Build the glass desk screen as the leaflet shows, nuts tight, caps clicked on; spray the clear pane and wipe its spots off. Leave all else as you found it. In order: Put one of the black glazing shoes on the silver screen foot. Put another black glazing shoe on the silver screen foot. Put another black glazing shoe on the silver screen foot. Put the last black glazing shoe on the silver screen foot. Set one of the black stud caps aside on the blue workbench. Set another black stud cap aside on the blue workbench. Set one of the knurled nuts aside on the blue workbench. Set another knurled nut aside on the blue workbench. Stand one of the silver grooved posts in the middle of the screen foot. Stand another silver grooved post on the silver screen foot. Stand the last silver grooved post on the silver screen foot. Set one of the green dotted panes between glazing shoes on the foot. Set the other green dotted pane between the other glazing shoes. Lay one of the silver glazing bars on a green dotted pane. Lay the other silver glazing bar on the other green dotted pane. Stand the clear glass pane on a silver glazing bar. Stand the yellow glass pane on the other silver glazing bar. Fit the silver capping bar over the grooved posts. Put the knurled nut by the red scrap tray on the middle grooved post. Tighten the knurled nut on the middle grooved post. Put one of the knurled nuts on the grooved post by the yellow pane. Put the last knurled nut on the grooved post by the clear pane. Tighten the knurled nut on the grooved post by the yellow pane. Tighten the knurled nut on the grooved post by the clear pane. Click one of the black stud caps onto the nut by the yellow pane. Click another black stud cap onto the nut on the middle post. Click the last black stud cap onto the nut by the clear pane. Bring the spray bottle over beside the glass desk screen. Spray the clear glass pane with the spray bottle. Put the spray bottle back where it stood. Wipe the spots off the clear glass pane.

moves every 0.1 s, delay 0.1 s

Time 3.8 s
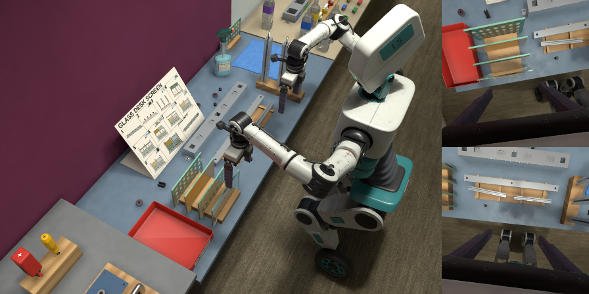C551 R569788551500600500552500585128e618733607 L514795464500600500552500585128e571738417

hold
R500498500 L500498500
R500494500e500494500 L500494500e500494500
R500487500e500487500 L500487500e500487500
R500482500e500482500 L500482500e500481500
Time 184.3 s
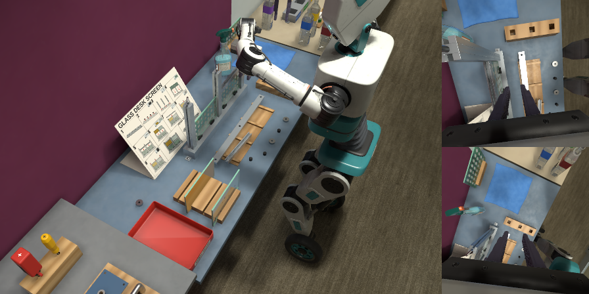C551 R566751649500600500597500475039e636708664 L525795600500600500587500451030e524714526

L497509476500501500500
L496513466500502500500
L496516458500502500500e484498463
L496517454500502500500e485498459
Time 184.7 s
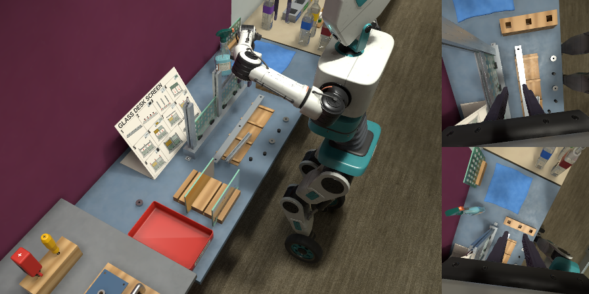C551 R566751649500600500597500475039e636708664 L524799588500600500586500450040e517713513

L496517452500502499500e487500459
L496518451499502499500e490501460
L496518452499502500500
L496518452499502500500
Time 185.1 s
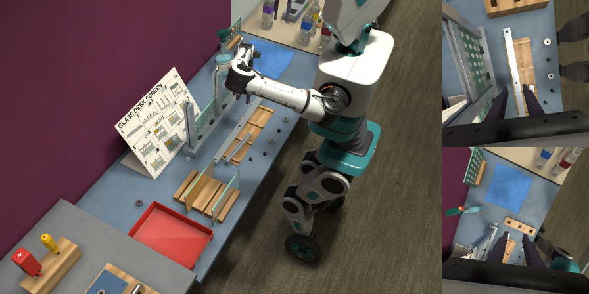C551 R567751649500600500597500475039e636708664 L522807567500600500585500447040e513714495

L496518452500502499500
L495519452500502499500e499506458
L496522454499502500500
L497526459499502500500
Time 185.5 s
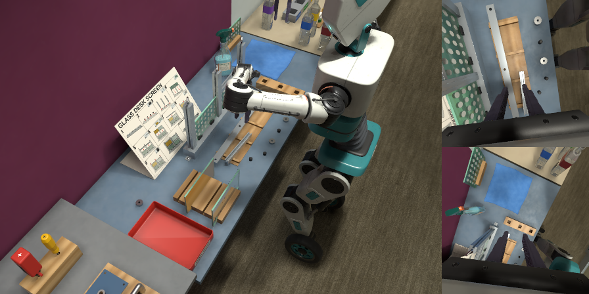C551 R566751649500600500597500475039e636708664 L520815546500600501583500445040e512717476

L498533473
L498536487e498527494
L499528496e497523500
L500517499e498512502
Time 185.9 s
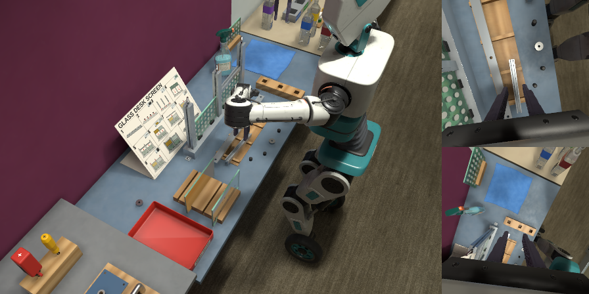C551 R567751649500600500597500475039e636708664 L519828536500600500582500443040e511724471

L500507500e499503502
Le500502499
hold
L500500500
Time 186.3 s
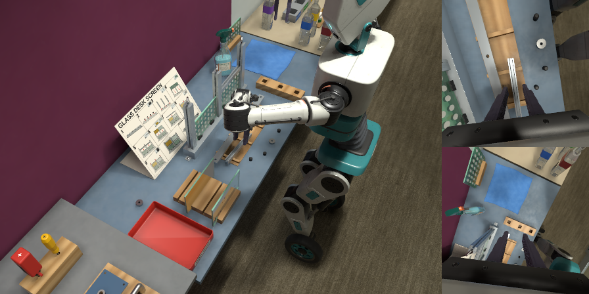C551 R567751649500600500597500475039e636708664 L519832536500600500582500443040e511728471

hold
L500505501
L500511501500501501500
L500517500
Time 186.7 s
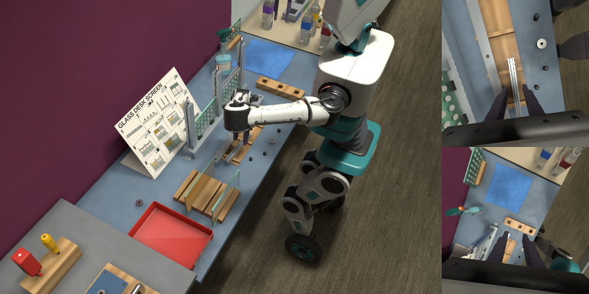C551 R567751649500600500597500475039e636708664 L519834536500600500582500443040e511729472

L500521501
L499519501
L499513500e500511501
L500506500e500507499
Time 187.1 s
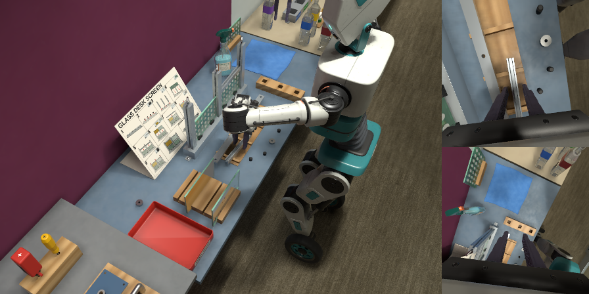C551 R566751649500600500597500475039e636708664 L519841536500600500582500443040e510733474

Re499503500 Le500503499
L500499500
L500500500500500500460
hold
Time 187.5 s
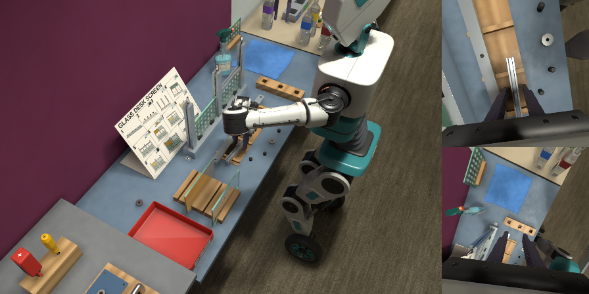C551 R567751649500600500597500475039e636709664 L519843536499600500582500443040e510734474

hold
hold
hold
hold
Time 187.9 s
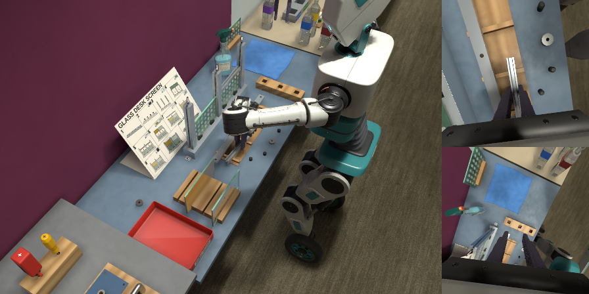C551 R567751649500600500597500475039e636709664 L519843536500600500582500443018e510735474

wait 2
L500494500
L499486500
L497474501
L494464504
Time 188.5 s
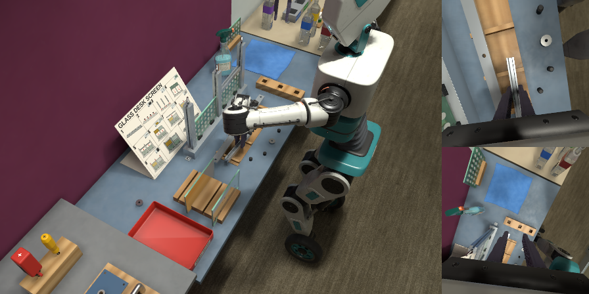C551 R566751649500600500597500475039e636709664 L519837537499600500582501443018e511731472

L484461510499498500500
L474463516499497500500
L468465520500497499500e500483511
L466467521500497500500
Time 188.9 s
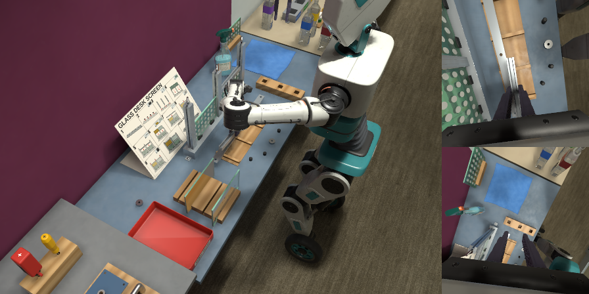C551 R567751649500600500597500475039e636709664 L510822542500600500584500445018e511726472

L465468521500497501500
L466468521500497501500
L468470519500497500500
L472475517
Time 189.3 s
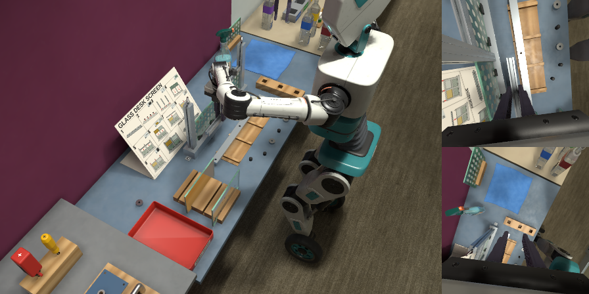C551 R567751649500600500597500475039e636709664 L496808551500600499586499449018e511721479

L480482512500498501500e500494514
L489489507e500495509
L495495503e500497505
L498499501e500500502
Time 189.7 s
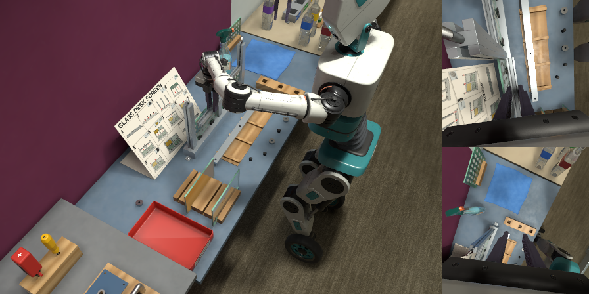C551 R567751649500600500597500475039e636708664 L488801555500600499587500451018e511719486

Le500500500
hold
hold
L499500501
L497500502
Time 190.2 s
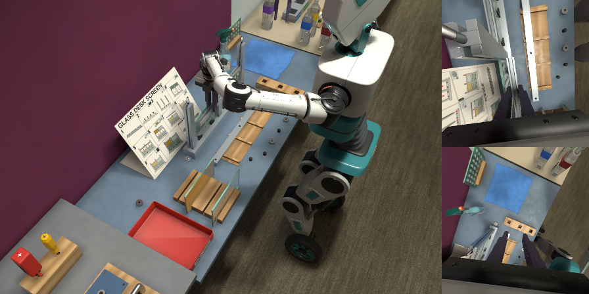C551 R567751649500600500597500475039e636708664 L488801556500600499587500451018e511719486

L496499502
L495499502501500500500
L495500503
L495500503
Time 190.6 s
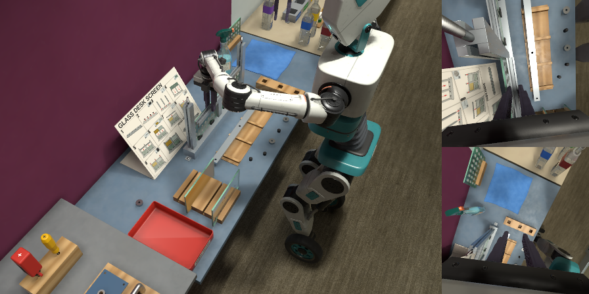C551 R567751649500600500597500475039e636709664 L486801557500600500587500451018e511719487

L495499503
L495499503
L496500502
L495500502
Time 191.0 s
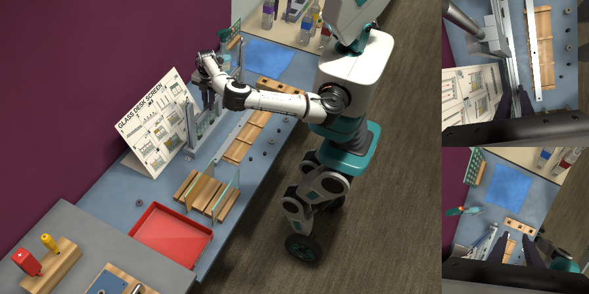C551 R567751649500600500597500475039e636709664 L484801558500600500587500451018e511720489

L495499503
L495499503
L496500502
L497502502
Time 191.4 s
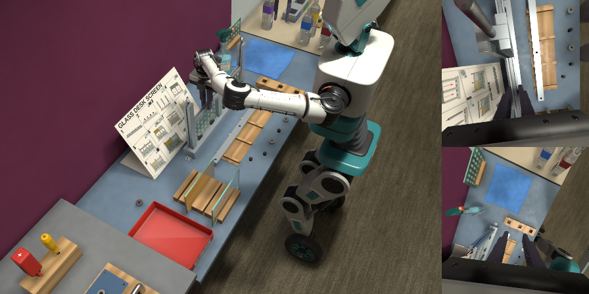C551 R566751649500600500597500475039e636708664 L482801559500600500587500451018e511721491

L498503501
L499504500
L499505500
L500505500
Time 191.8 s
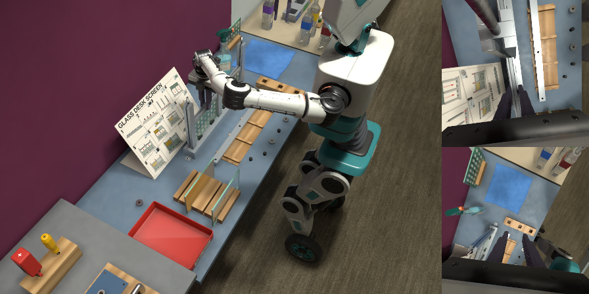C551 R566751649500600500597500475039e636708664 L481803559500600500587500451018e511722491

L500505500
L500504500
L500503500e500498503
L500503500
